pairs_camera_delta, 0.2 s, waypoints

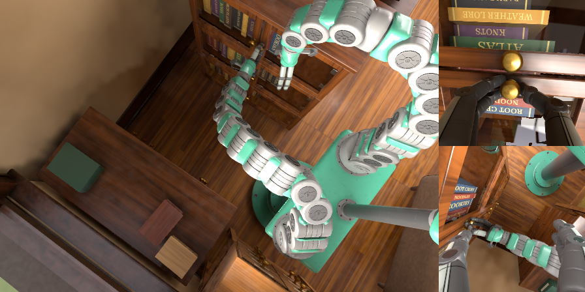R 222 -278 1021, 2 17 99, -3 99 -16, 126, tips 0 -75 146, 12 74 147, -12 74 147. L 178 -424 1258, 49 -85 20, 2 -22 -97, 16, tips 0 16 146, 12 -17 147, -12 -17 147. Camera 1336, -1 -16 -99

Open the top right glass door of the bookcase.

R: position x=+0 y=+1 z=+3 rotation rx=+0.0 ry=-0.1 rz=+0.0 | L: position x=+1 y=+0 z=+1 grip=-4 thumb thumb_x=+0 thumb_y=+0 thumb_z=-1 index index_x=+0 index_y=+4 index_z=+0 middle middle_x=+0 middle_y=+5 middle_z=+0
